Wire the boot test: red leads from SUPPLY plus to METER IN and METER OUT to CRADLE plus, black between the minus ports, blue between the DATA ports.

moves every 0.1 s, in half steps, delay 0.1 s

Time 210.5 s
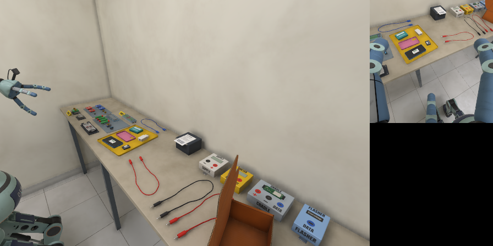C526 R322570463585549518498538407142t500418647i571541647m429541647e309501386

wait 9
Rt500501500i499500500m501500500
R508504499502508502500t500512500i490494500m510494500
R516508499504516504500
R524514498506526503500t500511499i491495499m509495499
R532520497508532505500t500507499i491495499m509495499
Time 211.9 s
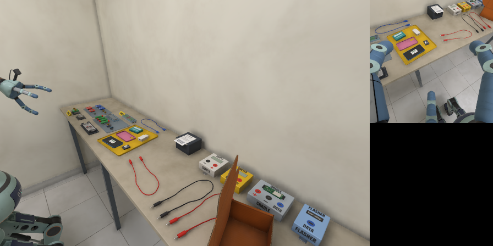C526 R324571463585550514492539408129t500428647i563536647m437536647e308500387

R536522497510536505500t500506500i490495500m510495500
R536522495510536505500t500505500i490494500m510494500
R538522495508536505500t500506500i489494500m511494500
R540524495508536505500t500507500i490494500m510494500
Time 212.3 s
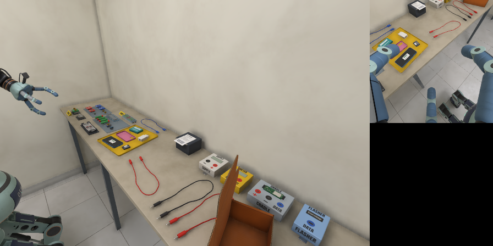C526 R332575461584553495467545417107t500436647i552530647m448530647e302498394

R542524495510536503500t500508500i490494500m510494500
R542526495510536503500t500508500i490494496m510494496
R542526495510536505500t500508500i490494493m510494493
R544526494510536505500t500509500i489494488m511494488
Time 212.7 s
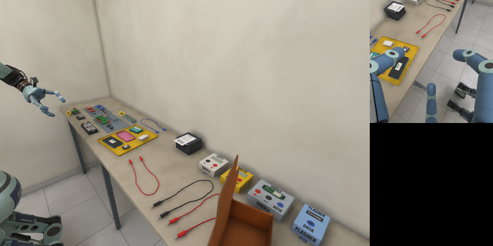C526 R340581459578557476444548432082t500445647i540523646m460523646e299498403

R544524494510536503500t500510499i489494489m511494489
R544526494510534503500t500512494i490494493m510494493
R546526494510534503500t500512490i491494497m509494497
R546526494512534503500t500512488i495497499m505497499
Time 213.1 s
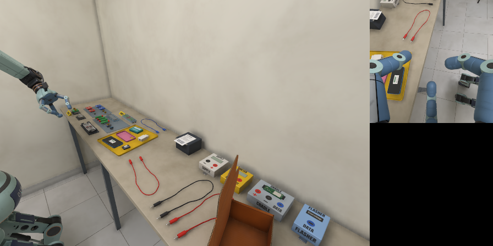C526 R350586457567562461427550454053t500457645i526515633m474515633e300499411

R546526494512534503500t500511492i495497500m505497500
R546526492512536503500t500509495i496498500m504498500
R546526492512536503500t500506498
R546526492510534503500t500505500
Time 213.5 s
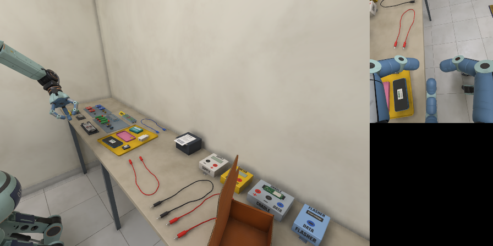C526 R360592456553568450416551481033t500472633i520511633m480511633e304501419

R548528492512536503500t500504500
R548526494512536503500i499499499m501499499
R548526492512534503500t500505498i494497497m506497497
R548526492512534503500t500501499i498499499m502499499
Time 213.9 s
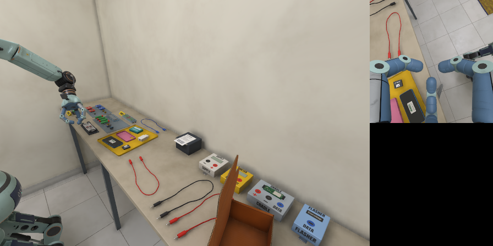C526 R369598454537574444413549509027t500477633i518510633m482510633e311505426

R547526490514534503500t500504498i494497497m506497497
R546526492514534503500t500500501i503502502m497502502
R548528492514536503500
R547528490514534501500i504502502m496502502
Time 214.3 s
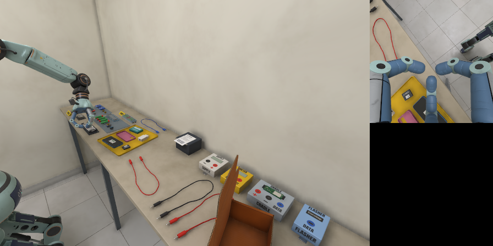C526 R379604452520581445418545536018t500481631i514508630m486508630e320509430

R547526490514534501500
R547526490514534503500
R545526490514534503500
R547528490514534503500
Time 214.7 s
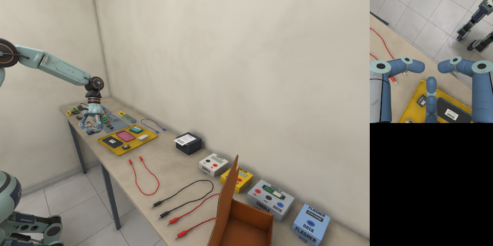C526 R389610450504587450430538561024t500480632i517510632m483510632e329515432

R545526490514534503500
R545526490516534501500
R545526490516534501500
R545526488516534503500
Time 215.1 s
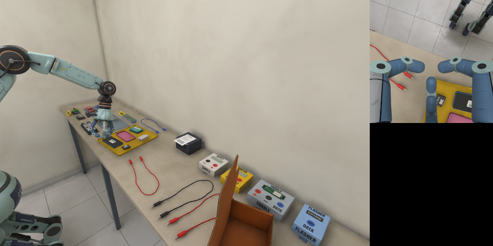C526 R399616448490592461449529581025t500480632i517510632m483510632e339521431

R545526488516532503500
R545526490516534501500
R543526490516534501500
R543526488516534503500
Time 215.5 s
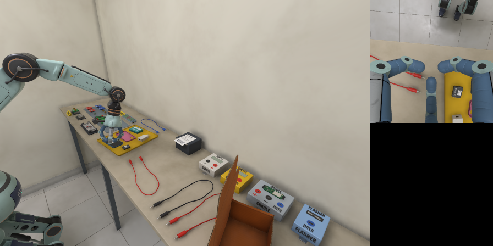C526 R408622446480595477471517594025t500480632i517510632m483510632e349528429

R543526488516534503500
R541526489516532501500
R524516494510518499500
R508504497504506500500
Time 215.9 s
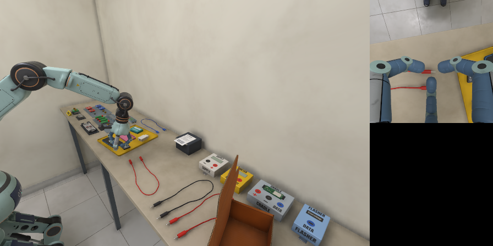C526 R418628444475597494496505600025t500480632i517510632m483510632e357535424

hold
hold
R518512497506514500500
R533522491514528501500
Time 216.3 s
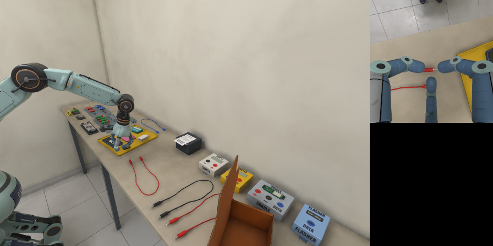C526 R419628444475597497499503600025t500480632i517510632m483510632e358536423

R541526489518532503500
R539524489518532503500
R537524491516534505500
R537522491516534505500
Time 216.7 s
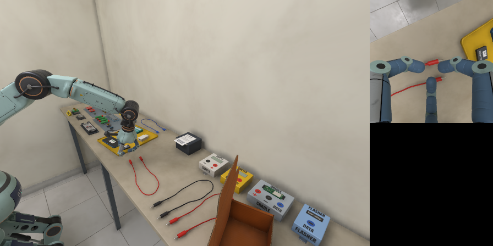C526 R427633442475596514521492597025t500480632i517510632m483510632e364542418

R533520491514530503500
R527516492512526501500
R522512494510520501500
R516508497508514501500
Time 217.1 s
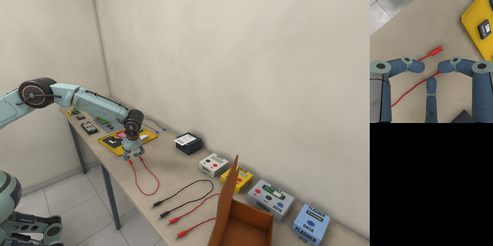C526 R434638441477593530543482589025t500480632i517510632m483510632e369548413

R508506497
R502502500
hold
hold
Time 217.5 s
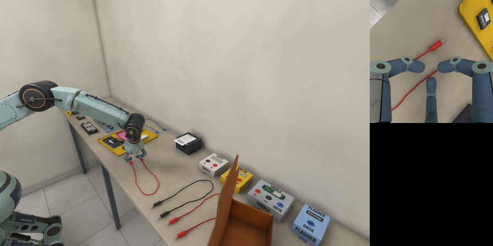C526 R436639440478591534549480585025t500480632i517510632m483510632e370550411

R489514507500502500500
R479528516500504500500
R474536520500504500500
R472538520500504500500
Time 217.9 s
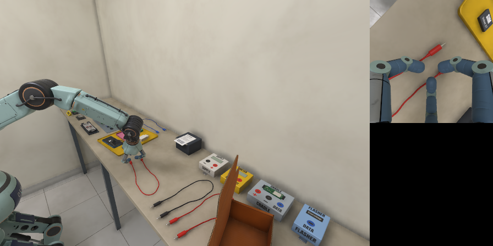C526 R433643443479591535550479584025t500480632i517510632m483510632e369549412

R477536516
R483534511500502500500
R491530507
R496524502
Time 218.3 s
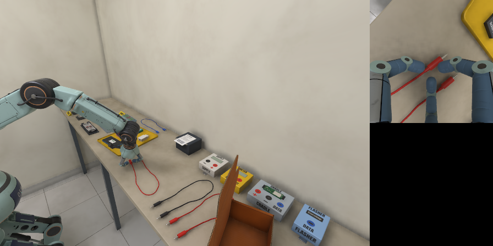C526 R429651446480591535552479583025t500480632i517510632m483510632e369548415

R500512500
hold
R500500500
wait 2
R502504502
R506506503498498500500
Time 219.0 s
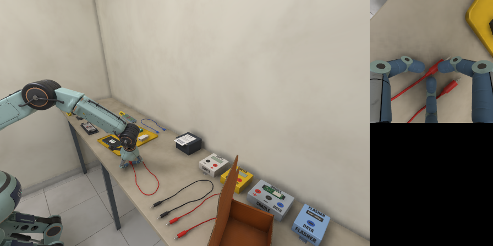C526 R429653446480591535552479583025t500480632i517510632m483510632e369550415

R506508505
R506508505
R504510504
R504510504
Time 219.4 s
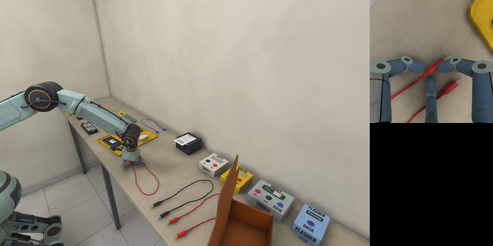C526 R430655447479592534551480584025t500480632i517510632m483510632e370552416

R500500498
hold
Ri500500501
hold
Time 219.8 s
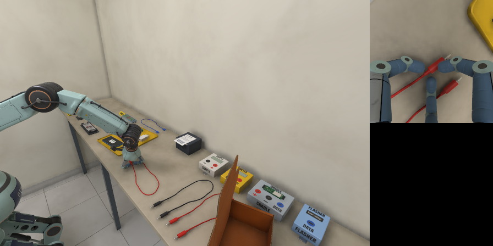C526 R430655447479592534551480584025t500480632i518510632m483510632e370552416

hold
hold
R498504500t500501500i499500500m501500500
R496506500502498502500t500503498i496498498m504498498
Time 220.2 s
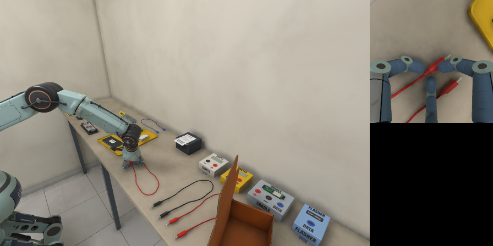C526 R430655447479592535551480584025t500479633i518510632m483510632e370552416

Rt500505498i494496497m506496497
R500508500500500500500t500505497i493496496m506496496
R500508500i494496497m505497497
R498508500t500503499i496498499
